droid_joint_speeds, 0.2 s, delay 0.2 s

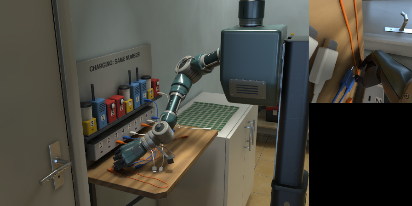R joints 67 22 -123 96 -23 -46 48, 521 61 12, 78 -10 -61, 12 99 0, 7, tips 15 31 124, 15 62 125, 6 43 74, -10 40 66, -21 39 59. Torso joints 824. Base. Camera -146 1043 625, 43 -85 -29, -90 -44 -3

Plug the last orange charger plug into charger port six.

[0.00, 0.00, 0.00, 0.00, 0.00, 0.00, 0.00, 0.97, 0.003, 0.006, -0.004, 0.003, -0.013, -0.003, 0.000, 0.000, 0.000, 0.000, 0.000, 0.000, 0.000, 0.000, 0.000, 0.000, 0.000, 0.000, 0.00]
